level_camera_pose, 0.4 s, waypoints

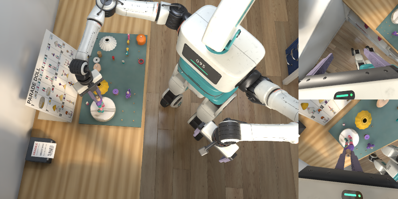R -231 1226 441, 15 98 -16, 75 0 66, 20. L 258 1033 172, 0 100 0, -69 0 73, 128. Base. Camera 1436, 2 94 33, 100 -2 0
R442806360515598484575500566020 L565758293500600500431500573128 B500500500

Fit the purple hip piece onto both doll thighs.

R442808360514598484575500566033
